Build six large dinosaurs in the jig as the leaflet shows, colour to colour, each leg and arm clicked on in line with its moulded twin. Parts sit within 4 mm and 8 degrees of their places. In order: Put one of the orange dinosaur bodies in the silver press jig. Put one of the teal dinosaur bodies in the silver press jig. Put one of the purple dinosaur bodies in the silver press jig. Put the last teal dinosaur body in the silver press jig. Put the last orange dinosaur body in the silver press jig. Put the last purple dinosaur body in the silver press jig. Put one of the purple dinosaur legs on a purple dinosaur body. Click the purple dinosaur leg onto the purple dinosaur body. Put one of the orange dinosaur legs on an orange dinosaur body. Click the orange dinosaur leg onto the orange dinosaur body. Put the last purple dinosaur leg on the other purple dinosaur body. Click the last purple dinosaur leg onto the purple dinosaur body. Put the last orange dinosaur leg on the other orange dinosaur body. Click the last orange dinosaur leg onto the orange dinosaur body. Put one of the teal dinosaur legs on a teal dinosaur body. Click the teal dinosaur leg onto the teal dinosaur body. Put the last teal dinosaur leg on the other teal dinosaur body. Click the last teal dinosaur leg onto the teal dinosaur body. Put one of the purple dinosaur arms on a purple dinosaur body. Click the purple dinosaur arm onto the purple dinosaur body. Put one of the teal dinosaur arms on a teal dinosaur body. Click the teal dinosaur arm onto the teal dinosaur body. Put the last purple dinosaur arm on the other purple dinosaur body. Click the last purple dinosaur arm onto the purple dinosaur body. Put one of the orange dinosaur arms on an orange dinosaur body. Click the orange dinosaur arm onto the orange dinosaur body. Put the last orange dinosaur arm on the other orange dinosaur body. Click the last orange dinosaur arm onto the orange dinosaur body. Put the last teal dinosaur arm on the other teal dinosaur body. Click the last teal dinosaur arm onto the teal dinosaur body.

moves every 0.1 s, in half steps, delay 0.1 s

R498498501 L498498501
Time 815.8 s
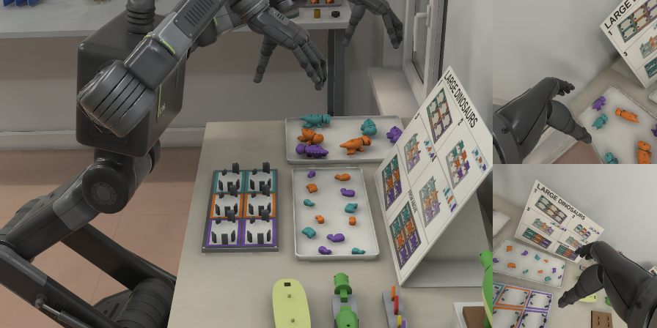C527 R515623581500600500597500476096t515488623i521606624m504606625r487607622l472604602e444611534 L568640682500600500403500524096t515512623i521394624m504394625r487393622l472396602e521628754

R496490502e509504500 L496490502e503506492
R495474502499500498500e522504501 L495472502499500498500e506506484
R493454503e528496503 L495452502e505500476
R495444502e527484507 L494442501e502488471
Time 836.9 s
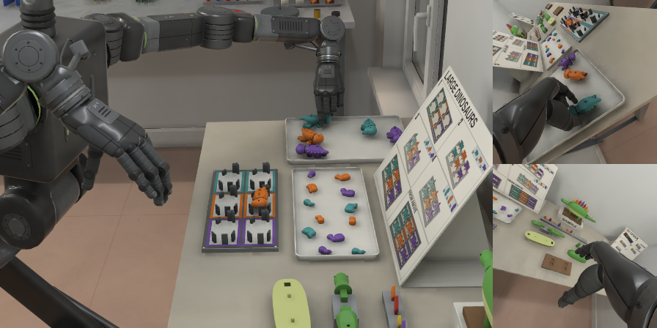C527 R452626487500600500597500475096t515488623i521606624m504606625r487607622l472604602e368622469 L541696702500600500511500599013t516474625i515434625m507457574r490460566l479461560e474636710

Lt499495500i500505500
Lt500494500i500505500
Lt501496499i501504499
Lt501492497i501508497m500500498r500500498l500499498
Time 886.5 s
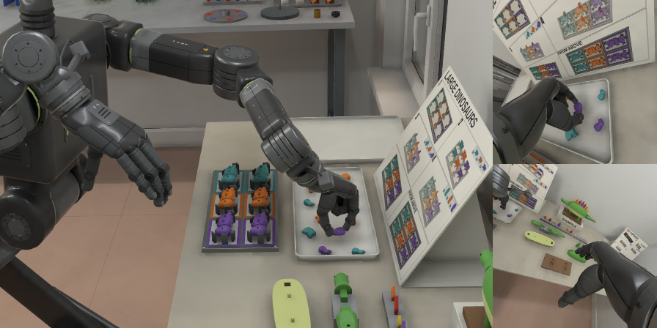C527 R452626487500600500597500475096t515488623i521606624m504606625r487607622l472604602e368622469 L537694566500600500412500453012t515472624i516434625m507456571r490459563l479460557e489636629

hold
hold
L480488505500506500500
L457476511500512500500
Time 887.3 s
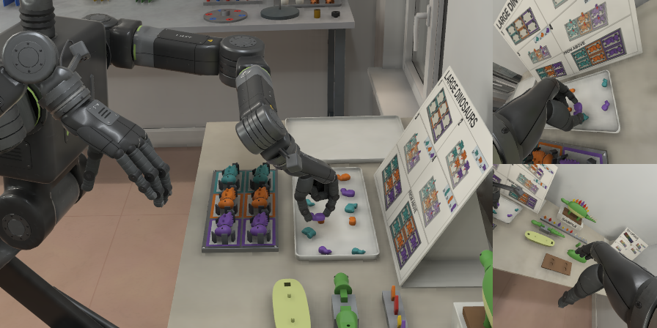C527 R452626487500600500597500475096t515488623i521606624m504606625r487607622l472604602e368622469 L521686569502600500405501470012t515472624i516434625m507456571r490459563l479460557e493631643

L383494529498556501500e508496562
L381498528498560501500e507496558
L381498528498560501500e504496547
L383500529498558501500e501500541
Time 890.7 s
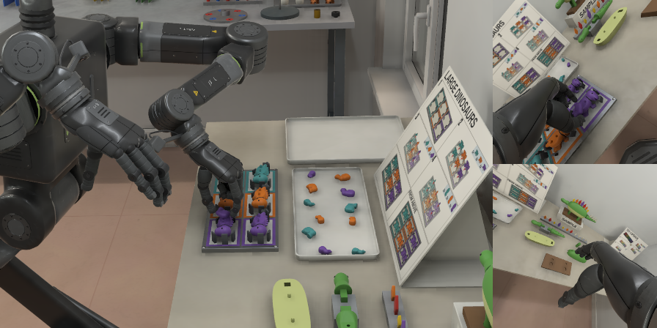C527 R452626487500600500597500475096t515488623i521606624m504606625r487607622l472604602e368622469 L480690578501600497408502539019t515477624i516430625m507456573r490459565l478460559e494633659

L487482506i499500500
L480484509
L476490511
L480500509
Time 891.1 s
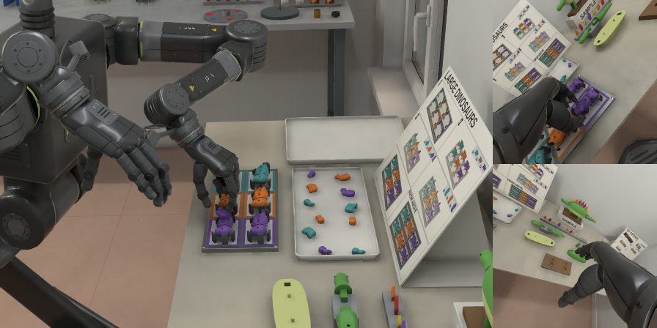C527 R452626487500600500597500475096t515488623i521606624m504606625r487607622l472604602e368622469 L478687579501600497408502539019t515477624i515429625m507456574r490460566l479461559e495632659

L489508505
L497516503
L499524503
L499526503
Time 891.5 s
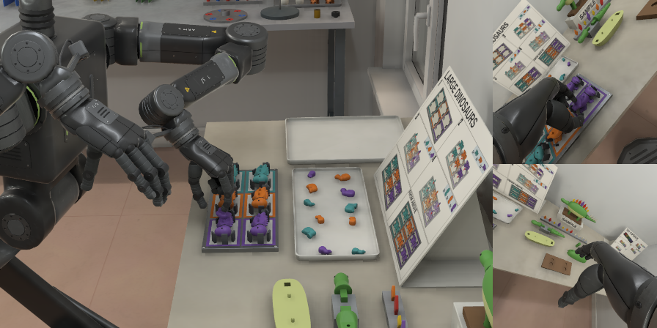C527 R451626487500600500597500475096t515488623i521606624m504606625r487607622l472604602e368622469 L476688580502600496408504539019t515477624i515430625m507456574r490460566l479461559e494634658

Li500498501
L498514505e501500497
L498498505i501497501e501488497
L500490504i501498501
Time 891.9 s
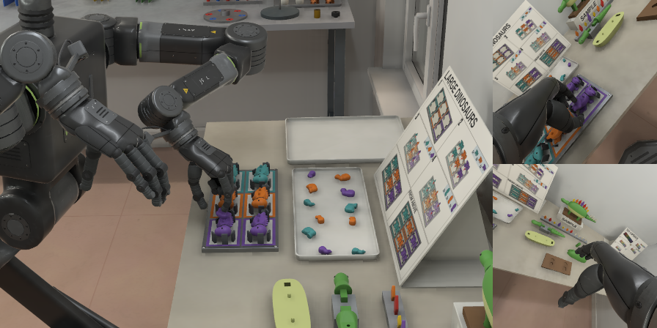C527 R451626487500600500597500475096t515488623i521606624m504606625r487607622l472604602e368622469 L476688580503600496408504539019t515477624i515429625m507456574r490460566l479461559e495633658

L501490502
hold
Li499501500
hold
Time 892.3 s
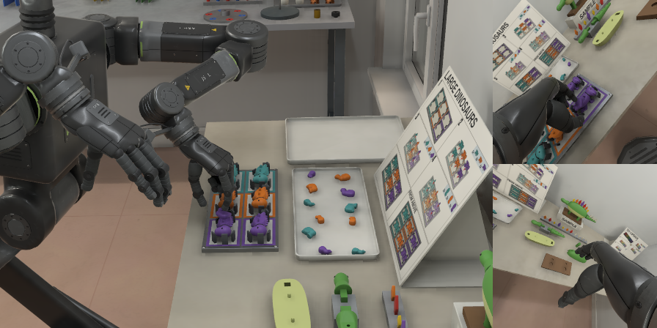C527 R451626487500600500597500475096t515488623i521606624m504606625r487607622l472604602e368622469 L476687580501600497408502539020t515477624i515428626m507456574r490460566l479461559e495632658

L502496504t500504500i499498499
L510486508500496500500t500509500i500492499
L523478518500490500500i500493500
L550482537500476500500
L575492554500466500500
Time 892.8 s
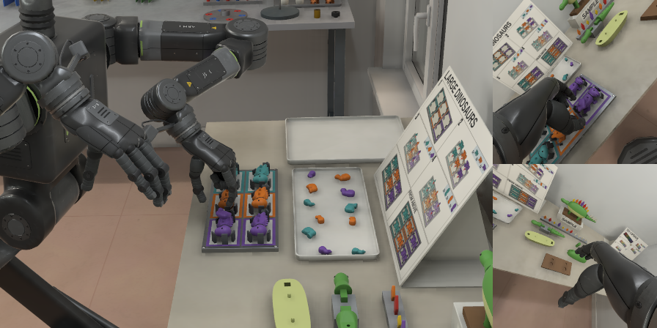C527 R451626487500600500597500475096t515488623i521606624m504606625r487607622l472604602e368622469 L479684582501600497406502535031t515485624i515422625m507456574r490460566l479461559e495630662

L591498564501460502500e494492564
L595498565503458501500e493492558
L595498565502458499500e492492550
L592500564502458499500e491496544
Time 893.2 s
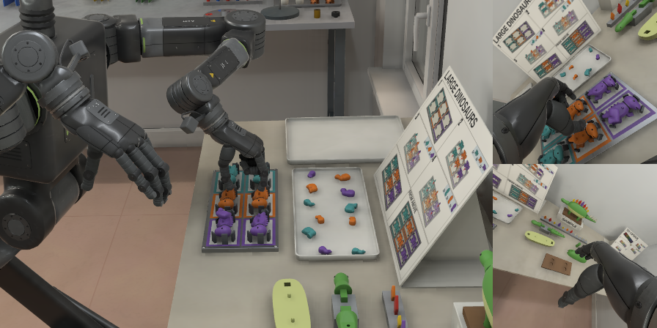C527 R452626487500600500597500475096t515488623i521606624m504606625r487607622l472604602e368622469 L495684593501600498401501511032t515486624i515421625m507456574r490460566l479461559e493629672

L592500564500458500500e491496539
L593498565500456500500
L593498565501458502500
L593498565503458501500
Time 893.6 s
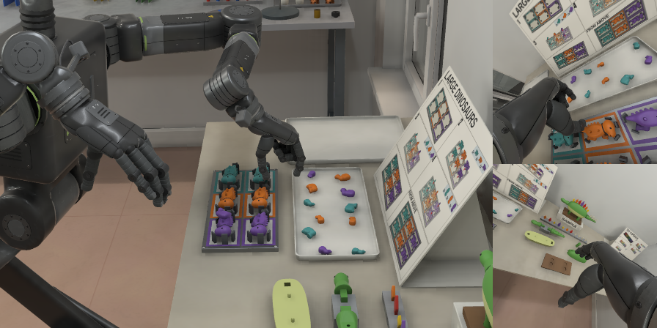C527 R451626487500600500597500475096t515488623i521606624m504606625r487607622l472604602e368622469 L516684607501600499403501478032t515486624i515421625m507456574r490460566l479461559e491629682

L593500565502458499500
L591506564500462500500e497500508
L587522562500468500500e498504505
L581538558500476500500e497512503
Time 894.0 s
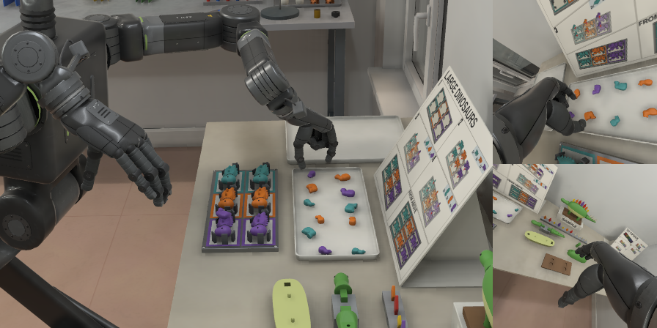C527 R452626487500600500597500475096t515488623i521606624m504606625r487607622l472604602e368622469 L535685620500600500412499452032t515486624i515421625m507456574r490460566l479461559e490629684

L563542546501486497500
L546532534501490497500
L523522518
L507510506
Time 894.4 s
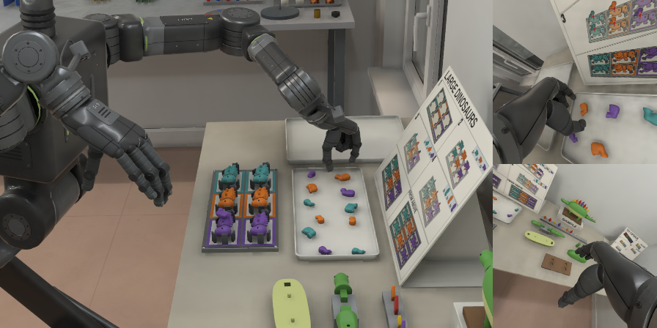C527 R452626487500600500597500475096t515488623i521606624m504606625r487607622l472604602e368622469 L547693629500600500418500442032t515486624i515421625m507456574r490460566l479461559e490632684

L500502500
hold
hold
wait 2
L496508500500502500500t500497500i500503500
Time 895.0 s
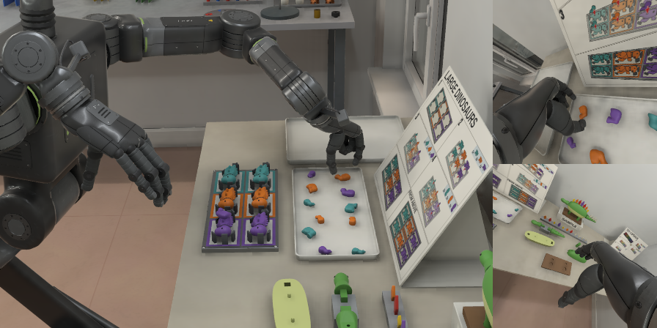C527 R452626487500600500597500475096t515488623i521606624m504606625r487607622l472604602e368622469 L547694629500600500418500442032t515486624i515421625m507456574r490460566l479461559e490633684

L496518500t500494500i500505500
L496524500498502501500i500505500
L498522501t500496500i500506500
L501514502t500497500i500506500
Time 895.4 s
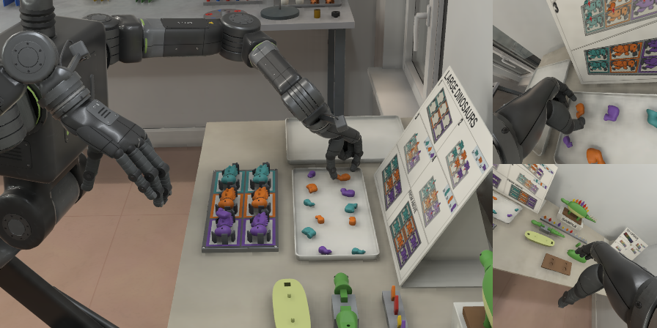C527 R452626487500600500597500475096t515488623i521606624m504606625r487607622l472604602e368622469 L547698628500600500417500444024t515480624i515427626m507456574r490460566l479461559e490635684

L501510502t500497500i500506500
Lt500497500i500506500
Lt500496500i500506500
Lt500496500i500506500
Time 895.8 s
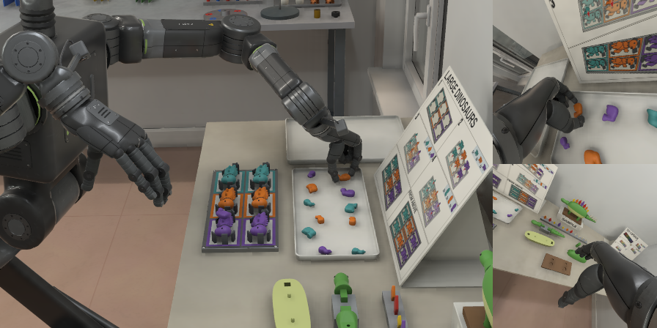C527 R452626487500600500597500475096t515488623i521606624m504606625r487607622l472604602e368622469 L547699628500600500417500443017t515477624i515434626m507456574r490460566l479461559e490636683

Lt500496500i501507500
Lt500496500i501507499
Lt500498500i501505499
L498500501500502500500m500500498r500500498l500500499
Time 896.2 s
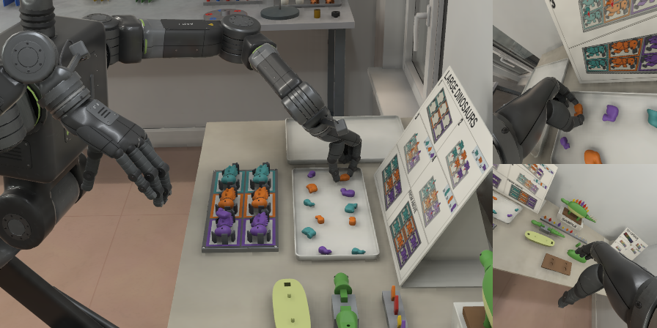C527 R452626487500600500597500475096t515488623i521606624m504606625r487607622l472604602e368622469 L547699628500600500418500443013t515475625i515437626m507456574r490460566l479461559e490636683

Li500503499m500500497l500500498
L499500503500500500500r500499498
L499498503
hold
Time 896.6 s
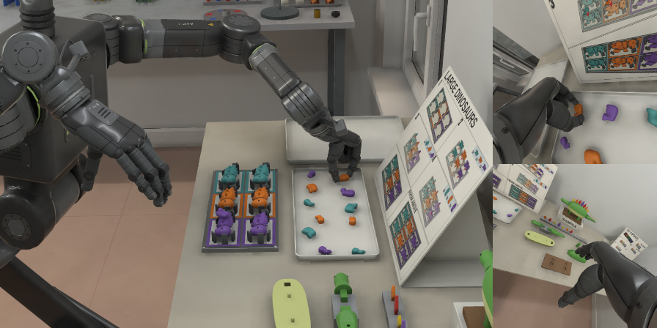C527 R452626487500600500597500475096t515488623i521606624m504606625r487607622l472604602e368622469 L547699628500600500417500444014t515475625i515438626m507456571r490459563l479460557e490636683

L499494503
L499486503
L499478503
L498472501
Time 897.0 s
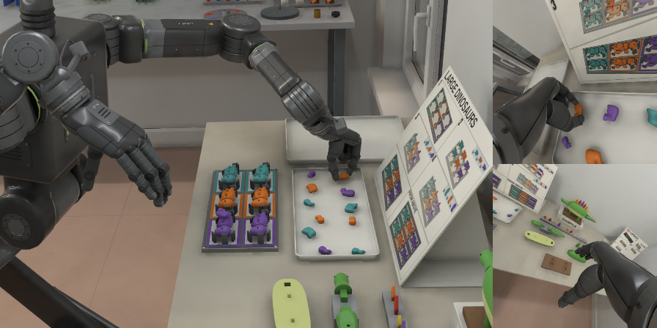C527 R452626487500600500597500475096t515488623i521606624m504606625r487607622l472604602e368622469 L547697628500600500417500444014t515476625i515438626m507456571r490459563l479460557e490635684

L498472501
L499480503
hold
hold
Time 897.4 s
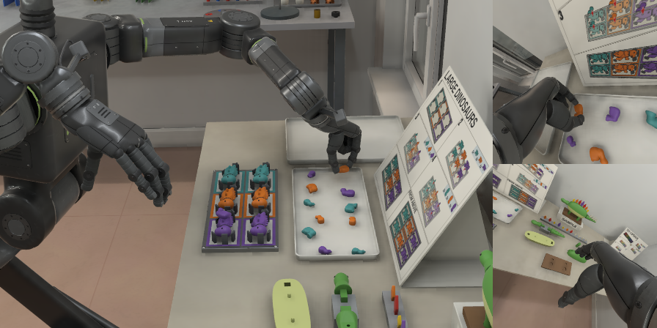C527 R452626487500600500597500475096t515488623i521606624m504606625r487607622l472604602e368622469 L547693628500600500417500444014t515476625i515438626m507456571r490459563l479460557e490633684

L501498502
hold
L490494498500504500500e501490502
L474488490500510500500t501497499i500502499m500500499r500500499l500500499
L451478478500520500500
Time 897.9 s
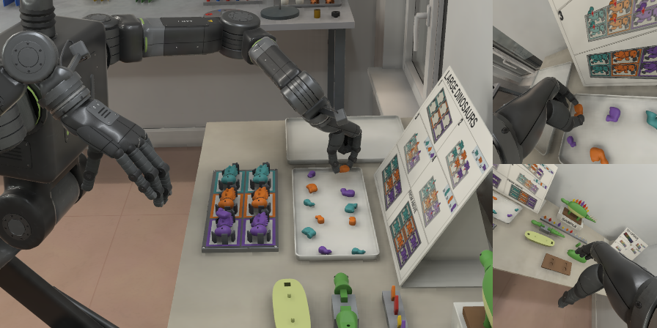C527 R452626487500600500597500475096t515488623i521606624m504606625r487607622l472604602e368622469 L546693628500600500416500445014t515476625i515438626m507456571r490459563l479460557e490632685

L430468466500530500500
L413464458500540500500
L405466455498546501500
L404474453496554502500e492484521
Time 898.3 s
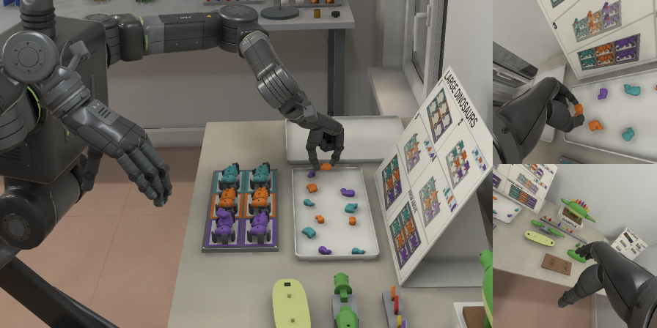C527 R452626487500600500597500475096t515488623i521606624m504606625r487607622l472604602e368622469 L534688621501600500408501462014t515475624i515437625m507456571r490459562l479460556e489630688

L402486452497566503500e490488522
L402496454497572503500e489494525
L402500452497574503500e490498522
L415500457497566503500
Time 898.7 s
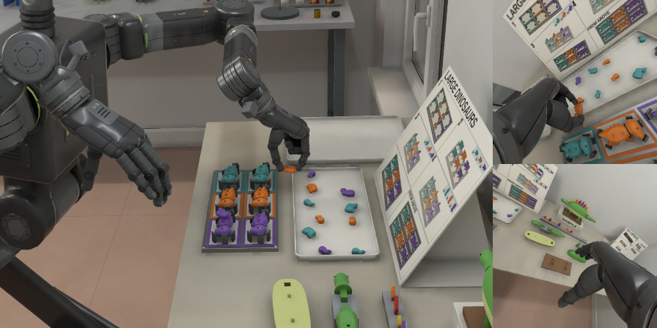C527 R452626487500600500597500475096t515488623i521606624m504606625r487607622l472604602e368622469 L514685611499600499400499504014t515475624i515437625m507456571r490459562l479460556e487628692

L434502466497552503500
L459506481497532503500
L481506493499514503500
L496506500
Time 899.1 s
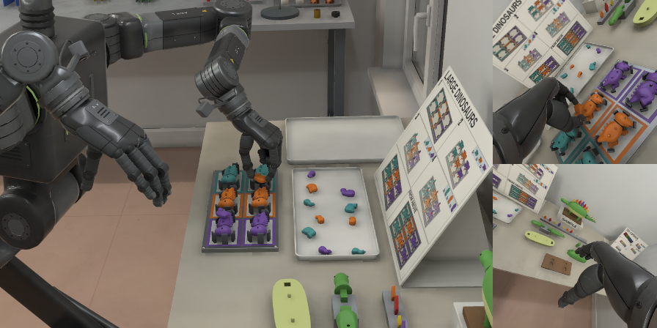C527 R451626487500600500597500475096t515488623i521606624m504606625r487607622l472604602e368622469 L499686604497600498409498541014t515475624i515437625m507456571r490459562l479460556e486629694

hold
L501500502498500501500
hold
hold
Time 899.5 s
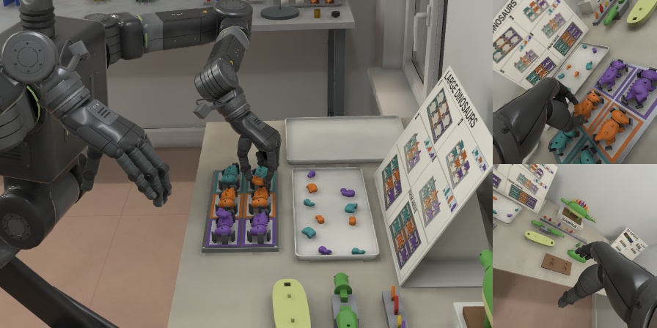C527 R451626487500600500597500475096t515488623i521606624m504606625r487607622l472604602e368622469 L499686604496600498409497542014t515475624i515437625m507456571r490459562l479460556e486629694

L501504502
L501510502
L501514502
L498512501
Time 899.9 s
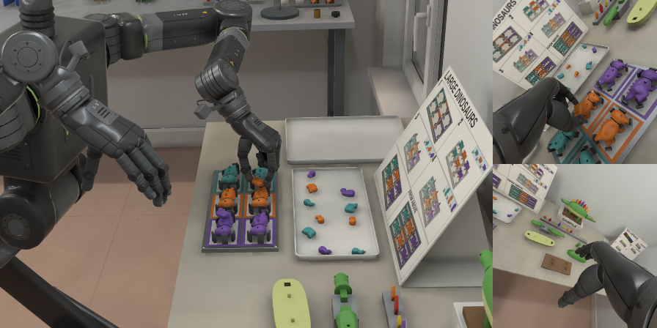C527 R451626487500600500597500475096t515488623i521606624m504606625r487607622l472604602e368622469 L499688604496600498409497542014t515475624i515437625m507456571r490459562l479460556e486630694

L498512501
L499510503
hold
hold
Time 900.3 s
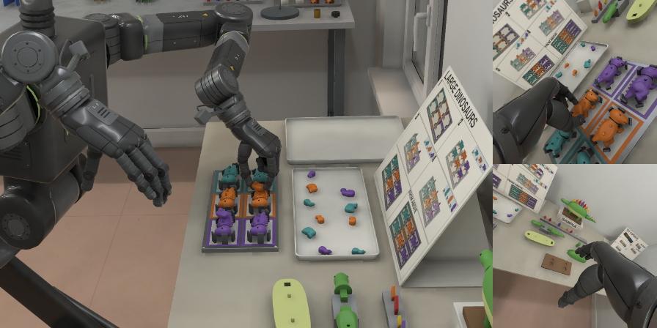C527 R451626487500600500597500475096t515488623i521606624m504606625r487607622l472604602e368622469 L499690604496600498409497542014t515475624i515437625m507456571r490459562l479460556e486631694

L501500502
hold
hold
hold
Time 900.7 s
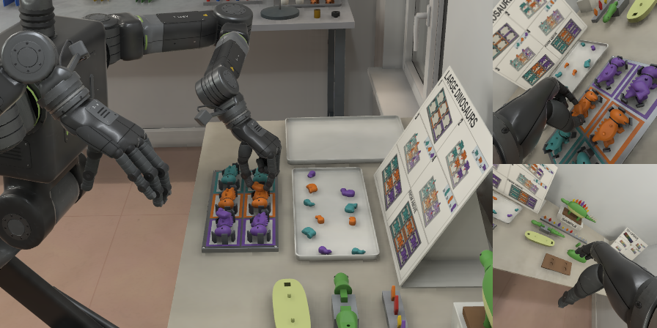C527 R451626487500600500597500475096t515488623i521606624m504606625r487607622l472604602e368622469 L499690604496600498409497542014t515476624i515437626m507456571r490459562l479460556e486632694

hold
Lt500499500i500501500
L501498502t500501500i500499500
Lt500502500i500498500
Lt500502500i500498500
Lt500503500i500497500
Lt500503500i500495500
Lt500501500i500494500m500500502r500500502l500500502
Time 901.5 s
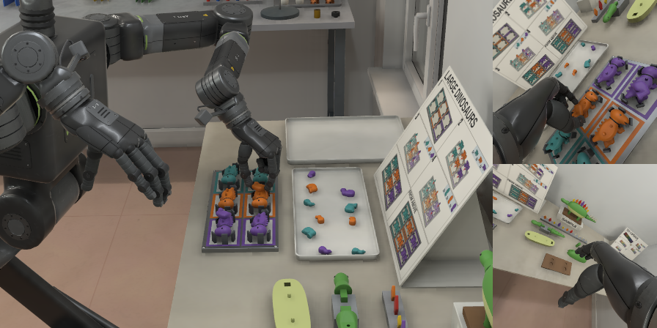C527 R451626487500600500597500475096t515488623i521606624m504606625r487607622l472604602e368622469 L499690604496600498409497542019t515479624i515434625m507456571r490459562l479460556e486631694

Lt500498500
hold
L499498503m499500502r500500502l500500501
L499494503
